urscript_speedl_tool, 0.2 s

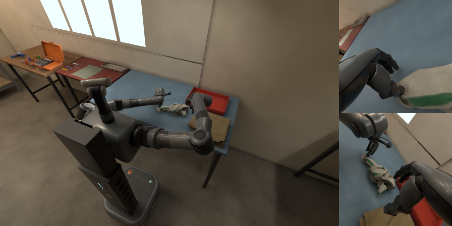R 166 772 845, -6 98 17, -33 -18 93, 72, tips 17 3 123, 28 91 124, 6 91 124, -17 91 121. L -93 925 1050, 4 100 -8, 44 -9 -89, 45, tips 17 -16 123, 26 -77 124, 6 -77 125, -15 -77 121. Base. Camera 965, 1 70 71, 100 -1 0

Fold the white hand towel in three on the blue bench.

speedl(in_tool([0.000, 0.000, 0.000, 0.00, 0.00, 0.00]), a=5) # right
rq_move(63) # right
set_thumb([0.000, 0.000, 0.000]) # right
set_index([0.000, 0.000, 0.000]) # right
set_middle([0.000, 0.000, 0.000]) # right
set_ring([0.000, 0.000, 0.000]) # right
speedl(in_tool([-0.001, -0.008, 0.038, 0.00, 0.00, 0.00]), a=5) # left
rq_move(136) # left
set_thumb([0.000, 0.000, 0.000]) # left
set_index([0.000, 0.000, 0.000]) # left
set_middle([0.000, 0.000, 0.000]) # left
set_ring([0.000, 0.000, 0.000]) # left
set_base([0.000, 0.000, 0.00])
